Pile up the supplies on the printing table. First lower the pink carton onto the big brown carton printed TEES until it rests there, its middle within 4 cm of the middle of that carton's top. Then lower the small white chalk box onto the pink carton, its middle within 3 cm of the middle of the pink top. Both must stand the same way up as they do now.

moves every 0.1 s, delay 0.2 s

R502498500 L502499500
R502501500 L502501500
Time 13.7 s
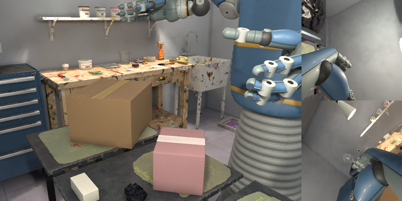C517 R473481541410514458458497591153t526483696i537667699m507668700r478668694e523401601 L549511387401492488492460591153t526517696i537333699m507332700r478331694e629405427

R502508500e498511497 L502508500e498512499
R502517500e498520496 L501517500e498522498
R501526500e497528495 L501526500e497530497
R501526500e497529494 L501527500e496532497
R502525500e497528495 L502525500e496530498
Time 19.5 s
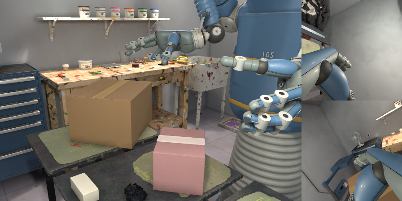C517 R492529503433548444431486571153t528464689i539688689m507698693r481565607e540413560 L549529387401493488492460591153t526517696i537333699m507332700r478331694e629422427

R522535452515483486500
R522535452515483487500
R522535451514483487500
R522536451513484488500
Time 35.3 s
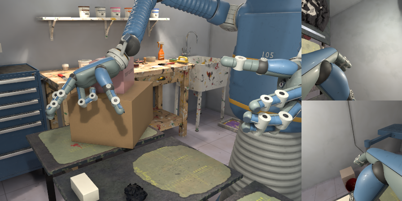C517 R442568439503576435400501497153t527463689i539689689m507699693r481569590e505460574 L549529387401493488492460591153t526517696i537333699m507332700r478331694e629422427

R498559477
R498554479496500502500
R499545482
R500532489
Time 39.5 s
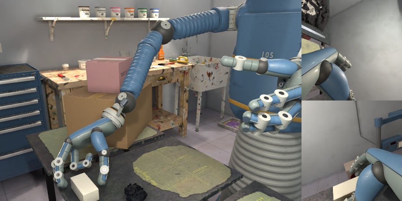C517 R440616419505575434400501493098t527513698i542637700m511637700r481564607e513504547 L549529388401492488492460591153t526517696i537333698m507332700r478331694e629422427

R504498504
hold
hold
hold
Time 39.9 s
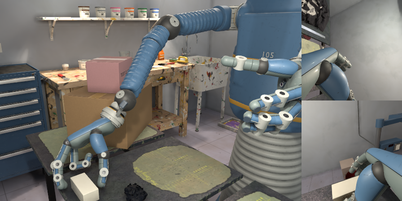C517 R440617419504582442400501494098t527513698i542637700m511637700r481564607e518500538 L549529387401492488492460591153t526517696i537333698m507332700r478331694e629422427

R503498504t500504500i500496500m500495500
hold
Rt500504500i500496500m500495500
Rt500503500i500496500m500494500 L501499501
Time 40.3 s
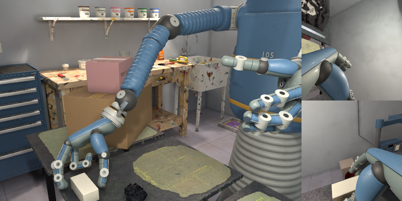C517 R440617419503582443400500494094t527514698i542635700m511634700r481564607e518500538 L549529387401492488492460591153t526517696i537333698m507332700r478331694e629422427

Rt500503500i500495500m500494500
Rt499503500i500495500m500494500
Rt499504500i500495500m500494500
Ri500495500m500494500
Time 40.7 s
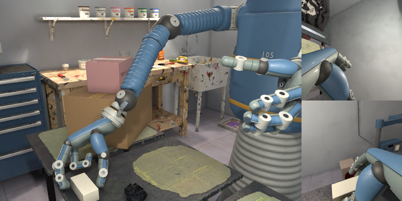C517 R440617419503582443400500494084t527518698i542629700m511627700r481564607e518499538 L549529387401492488492460591153t526517696i537333698m507332700r478331694e629422427

Rt500504500i500495500m500494500
Rt500504500i500495500m500494500
Rt500504500i500494500m500494500
R504499505t500505500i500494500m500494500
